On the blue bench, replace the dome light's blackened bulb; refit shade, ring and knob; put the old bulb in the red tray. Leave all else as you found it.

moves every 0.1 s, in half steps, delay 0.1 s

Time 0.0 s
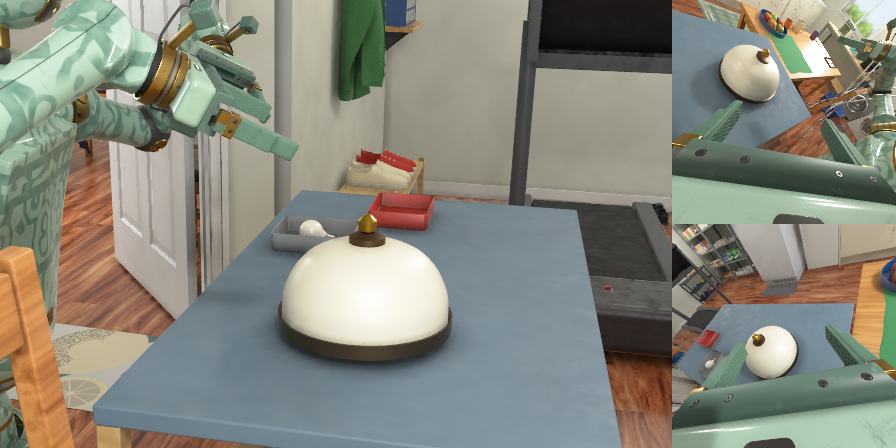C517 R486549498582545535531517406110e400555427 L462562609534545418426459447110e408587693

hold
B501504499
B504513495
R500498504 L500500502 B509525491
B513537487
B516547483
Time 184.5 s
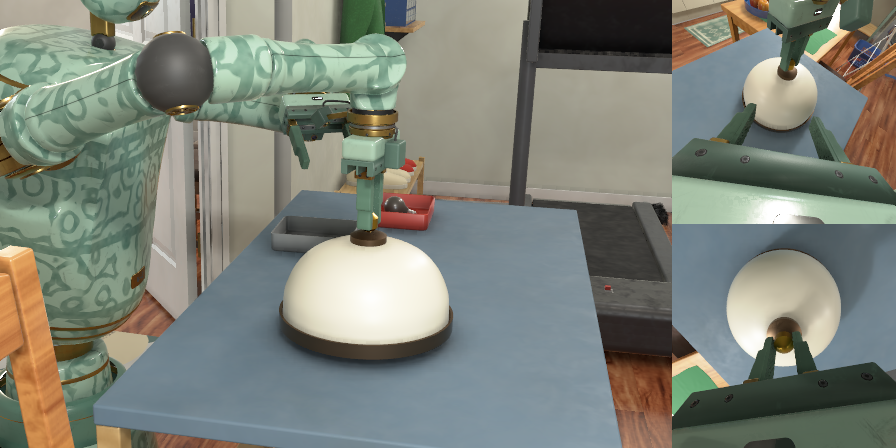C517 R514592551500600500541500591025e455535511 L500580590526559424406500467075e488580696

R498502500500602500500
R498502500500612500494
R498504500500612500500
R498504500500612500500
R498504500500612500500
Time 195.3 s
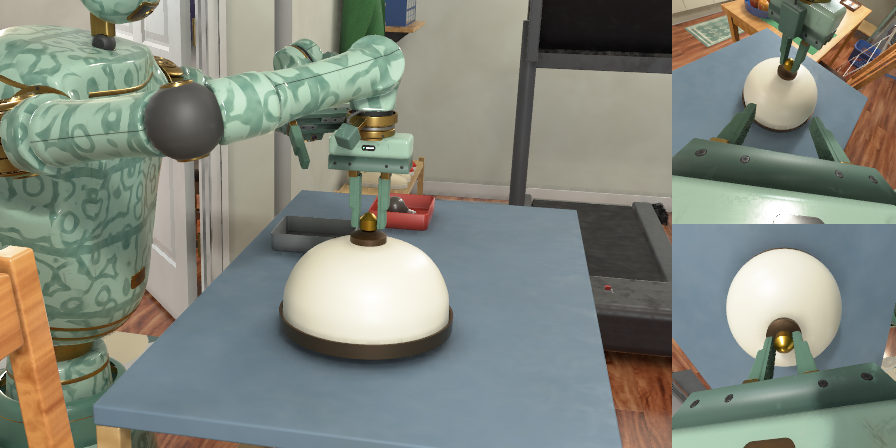C517 R514593551501600500402501520025e458549508 L500580590526559424406500467075e488580696

R498498500500500500500
hold
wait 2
R498502500500476500511
R498504500500448500500
R498502500500420500500
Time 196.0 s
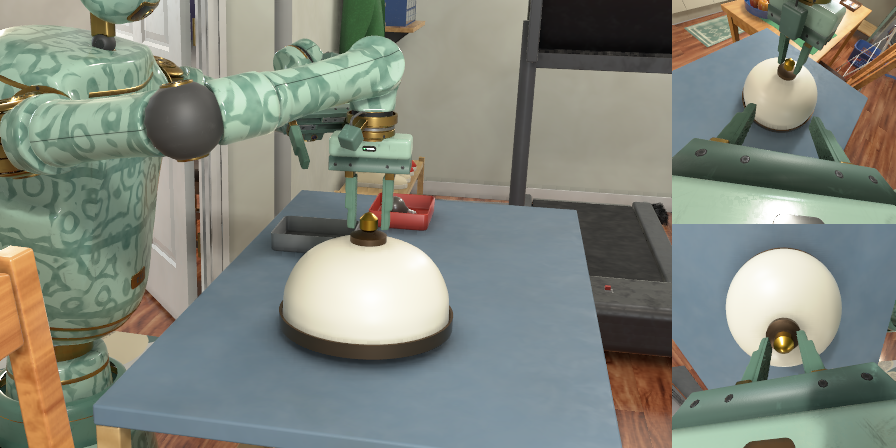C517 R514593551501600500400501509036e458548508 L500580590526559424406500467075e488580696

R500498500500400500500
R500496500500390500500
R498496500500388500500
R498496500500388500500
R498498500500392500500
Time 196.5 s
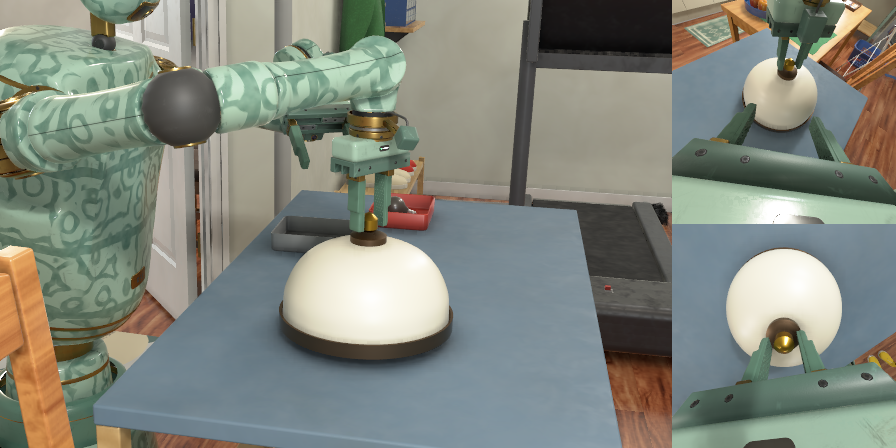C517 R514593551500600500435500424036e457545508 L500580590526559424406500467075e488580696

R500498500500418500500
R500498500500446500500
R500498500502460500500
R498500500500462500500
R498500500500464500500
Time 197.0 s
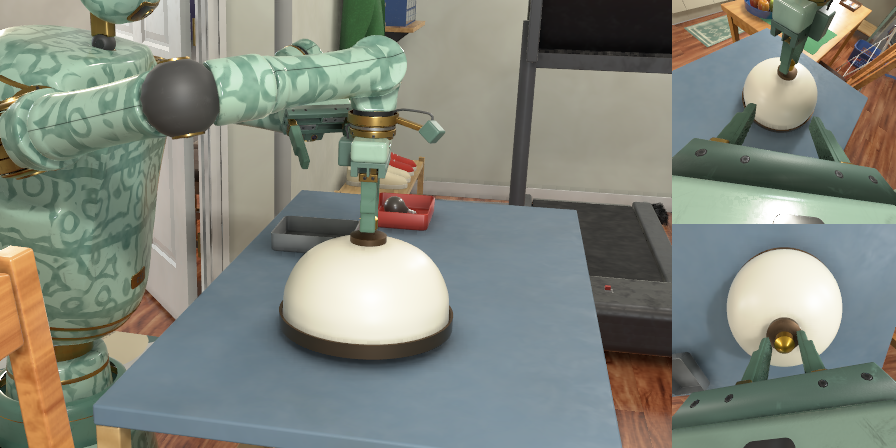C517 R514593551500600500491500400036e457542509 L500580590526559424406500467075e488580696

R498498500500464500500
R500498500500464500500
R498498500500462500500
R498500500500462500500
R498500500500464500500
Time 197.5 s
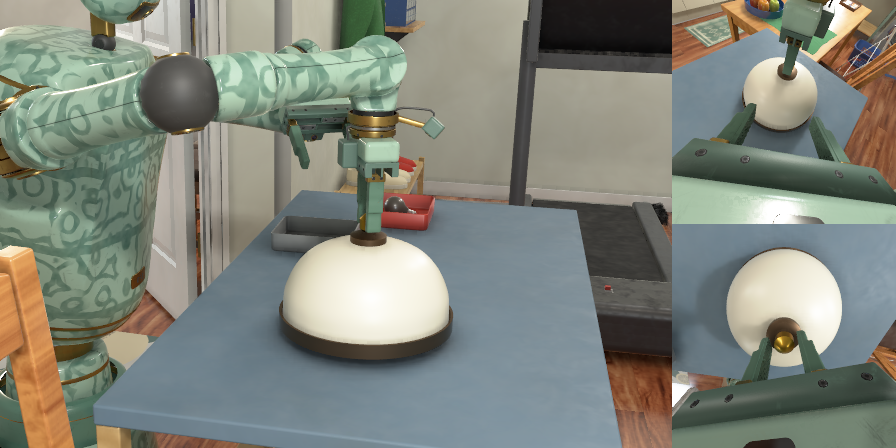C517 R514593551500600500526500403036e456541509 L500580590526559424406500467075e488580696

R500498500502464500500
R500498500502464500500
R498498500500464498500
R498498500500462498500
R498498500500462500500
